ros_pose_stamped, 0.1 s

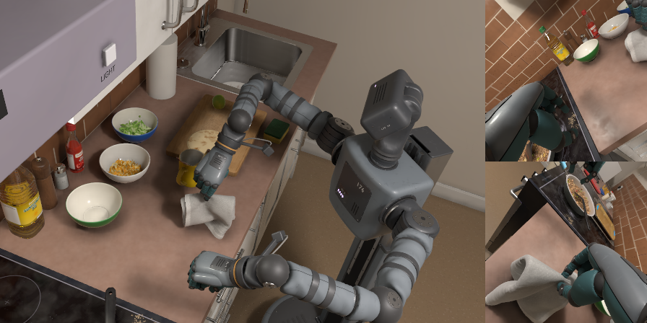R 461 -166 132, 14 -15 -98, 72 70 0, 0, tips 15 38 123, 17 57 125, 7 45 63, -10 43 56, -22 42 51. L 584 112 173, 13 -16 -98, -63 75 -21, 17, tips 15 -24 124, 15 -70 125, 6 -43 74, -10 -40 66, -21 -39 60. Camera 868 664 1116, -38 -63 -68, -90 41 12
right_pose: {position: {x: 0.4611, y: -0.1659, z: 0.1320}, orientation: {x: 0.386, y: 0.917, z: -0.041, w: 0.095}}
right_gripper: {position: 0.0000}
right_thumb: {thumb_x: 0.0151, thumb_y: 0.0375, thumb_z: 0.1234}
right_index: {index_x: 0.0170, index_y: 0.0574, index_z: 0.1248}
right_middle: {middle_x: 0.0067, middle_y: 0.0447, middle_z: 0.0629}
right_ring: {ring_x: -0.0101, ring_y: 0.0426, ring_z: 0.0558}
right_little: {little_x: -0.0219, little_y: 0.0418, little_z: 0.0509}
left_pose: {position: {x: 0.5835, y: 0.1123, z: 0.1730}, orientation: {x: -0.340, y: 0.934, z: -0.100, w: 0.035}}
left_gripper: {position: 0.0173}
left_thumb: {thumb_x: 0.0149, thumb_y: -0.0243, thumb_z: 0.1242}
left_index: {index_x: 0.0150, index_y: -0.0699, index_z: 0.1251}
left_middle: {middle_x: 0.0064, middle_y: -0.0432, middle_z: 0.0740}
left_ring: {ring_x: -0.0099, ring_y: -0.0400, ring_z: 0.0657}
left_little: {little_x: -0.0215, little_y: -0.0390, little_z: 0.0596}

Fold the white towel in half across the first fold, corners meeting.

right_pose: {position: {x: 0.4771, y: -0.1498, z: 0.1148}, orientation: {x: 0.383, y: 0.919, z: -0.035, w: 0.093}}
right_thumb: {thumb_x: 0.0167, thumb_y: 0.0515, thumb_z: 0.1183}
right_index: {index_x: 0.0189, index_y: 0.0425, index_z: 0.1187}
right_middle: {middle_x: 0.0066, middle_y: 0.0440, middle_z: 0.0635}
right_ring: {ring_x: -0.0101, ring_y: 0.0425, ring_z: 0.0560}
right_little: {little_x: -0.0215, little_y: 0.0418, little_z: 0.0509}
left_pose: {position: {x: 0.5834, y: 0.1124, z: 0.1731}, orientation: {x: -0.340, y: 0.934, z: -0.101, w: 0.035}}
left_gripper: {position: 0.0170}
left_thumb: {thumb_x: 0.0146, thumb_y: -0.0239, thumb_z: 0.1243}
left_index: {index_x: 0.0144, index_y: -0.0699, index_z: 0.1254}
left_middle: {middle_x: 0.0064, middle_y: -0.0434, middle_z: 0.0743}
left_ring: {ring_x: -0.0099, ring_y: -0.0408, ring_z: 0.0657}
left_little: {little_x: -0.0212, little_y: -0.0390, little_z: 0.0600}
